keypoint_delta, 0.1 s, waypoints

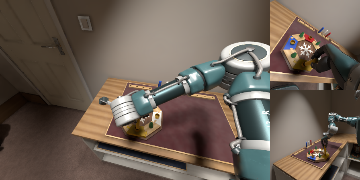R 9 450 267, 2 100 -3, 46 2 89, 11, tips 15 33 124, 23 56 125, 6 62 125, -10 43 56, -22 42 51. Base. Camera 607, 0 70 72, 100 0 0

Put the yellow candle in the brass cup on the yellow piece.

R499510500504500510494499491t500510497i499496499m500492497r501499500l500500500 B500501500
